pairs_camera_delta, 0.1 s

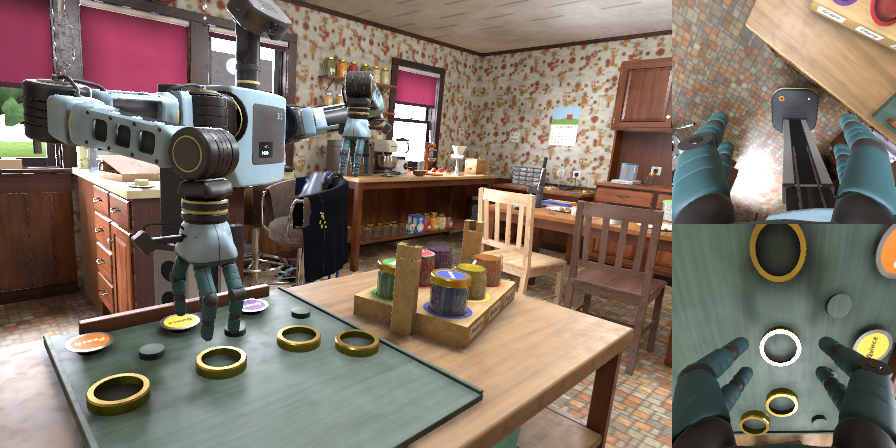R -179 125 612, -5 98 20, -64 -18 74, 72, tips 19 -44 131, 19 44 131, -19 44 131, -19 -44 131. L 51 -145 1191, -5 98 19, -27 17 -95, 112, tips 19 66 131, 19 -66 131, -19 -66 131, -19 66 131. Base. Camera 340, 5 -98 -19

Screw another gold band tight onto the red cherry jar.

R: position x=-47 y=+24 z=-40 rotation rx=-0.2 ry=-3.2 rz=-0.6 grip=+1 thumb thumb_x=+0 thumb_y=+0 thumb_z=+0 index index_x=+0 index_y=+1 index_z=+0 middle middle_x=+0 middle_y=+1 middle_z=+0 ring ring_x=+0 ring_y=-1 ring_z=+0 | L: position x=+0 y=+0 z=+0
